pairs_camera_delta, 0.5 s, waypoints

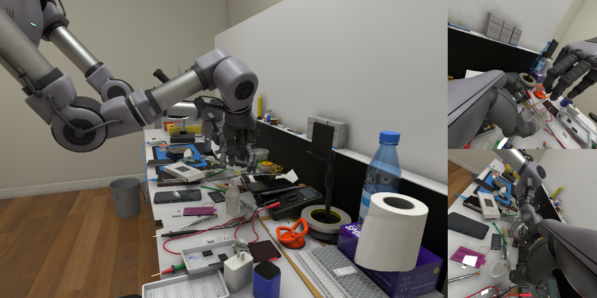R 24 20 692, 0 96 28, 13 -27 95, 56, tips 15 11 124, 24 82 125, 5 82 125, -11 40 66, -27 37 60. L 38 50 781, -12 72 -68, -99 -3 14, 60, tips 15 -9 124, 24 -84 125, 5 -84 125, -11 -40 66, -27 -38 59. Base. Camera 378, -1 -96 -28

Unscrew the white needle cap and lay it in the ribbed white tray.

R: position x=+0 y=+18 z=+5 grip=+1 thumb thumb_x=+0 thumb_y=-1 thumb_z=+0 index index_x=+0 index_y=+0 index_z=+0 ring ring_x=+0 ring_y=+0 ring_z=-1 little little_x=+0 little_y=+0 little_z=-1 | L: position x=+0 y=+18 z=+5 grip=+1 thumb thumb_x=+0 thumb_y=+0 thumb_z=+0 index index_x=+0 index_y=+0 index_z=+0 ring ring_x=+0 ring_y=+0 ring_z=+0 little little_x=+0 little_y=+0 little_z=+0
